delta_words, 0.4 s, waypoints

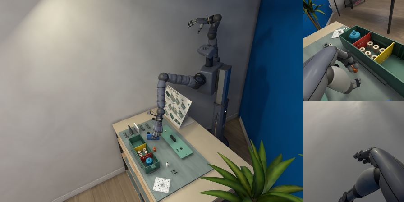R 363 393 1826, -58 73 37, -80 -60 -6, 96, tips 15 -12 123, 21 106 124, 4 106 125, -13 107 122, -28 104 102. L -92 1102 1172, -40 91 -12, -10 9 99, 20, tips 15 -29 124, 24 -65 125, 6 -65 125, -10 -40 66, -22 -40 59. Base. Camera 1219, -5 53 84, 100 10 0

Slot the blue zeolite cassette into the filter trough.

R right 0 L right 17 down 12 away 65 tipaway 5 cw 10 open 1t500500500i500500500m500500500r500500500l500500500
